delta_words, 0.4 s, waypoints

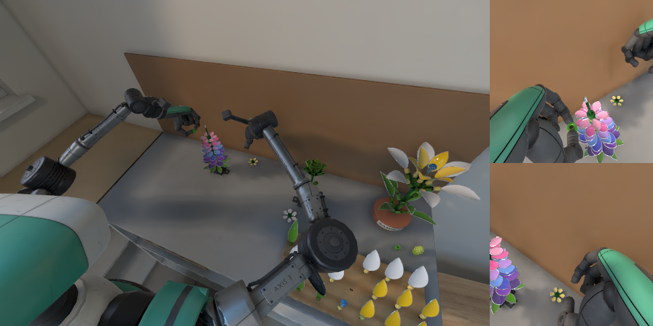R -44 564 573, -31 95 6, 19 -1 98, 11, tips 18 28 106, 18 66 108, 6 44 74, -10 41 66, -22 40 59. L -237 526 603, 27 95 -17, -51 -1 -86, 3, tips 18 -34 106, 18 -58 108, 6 -45 63, -10 -42 56, -22 -42 51. Base. Camera 761, -7 76 64, 100 10 0

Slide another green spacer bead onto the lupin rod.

R right 2 down 1 near 1 tipaway 0t500500501i500500500m500500500r500500500l501500500 L right 44 up 32 away 7 cw 1 close 3t501493497i501508496m500500500r500500500l501501501 B500500500
